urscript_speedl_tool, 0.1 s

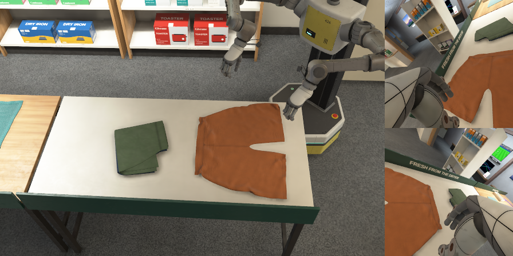R 146 1410 1436, 0 100 0, -73 0 -68, 40, tips 14 23 134, 25 79 136, 6 79 136, -11 79 131. L 405 1410 1159, 0 100 0, 73 0 68, 40, tips 14 -23 134, 25 -79 135, 6 -79 135, -11 -79 131. Base. Camera 1693, -3 79 61, 100 4 0

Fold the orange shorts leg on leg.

speedl(in_tool([0.000, 0.000, 0.000, 0.00, 0.00, 0.00]), a=5) # right
rq_move(157) # right
set_thumb([0.000, 0.000, 0.000]) # right
set_index([0.000, 0.000, 0.000]) # right
set_middle([0.000, 0.000, 0.000]) # right
set_ring([0.000, 0.000, 0.000]) # right
speedl(in_tool([0.000, 0.000, 0.000, 0.00, 0.00, 0.00]), a=5) # left
rq_move(156) # left
set_thumb([0.000, 0.000, 0.000]) # left
set_index([0.000, 0.000, 0.000]) # left
set_middle([0.000, 0.000, 0.000]) # left
set_ring([0.000, 0.000, 0.000]) # left
set_base([0.053, -0.191, 0.27])
